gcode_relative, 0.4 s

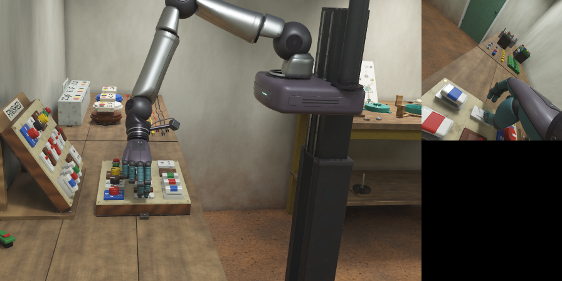R 501 196 68, 1 14 -99, 2 99 14, 27, tips 15 26 124, 23 69 125, 7 68 125, -10 41 63, -21 39 59. Base. Camera 549 1355 559, -18 -94 -28, -98 17 6

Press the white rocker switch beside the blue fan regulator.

G91 G1 X-0.8 Y-0.6 Z9.6 A0.1 B-0.1 C0.0 S30.2
M100 (thumb) -0.9 -3.0 0.3
M100 (ring) 0.0 -1.0 1.7
M100 (little) -0.3 -0.4 1.3
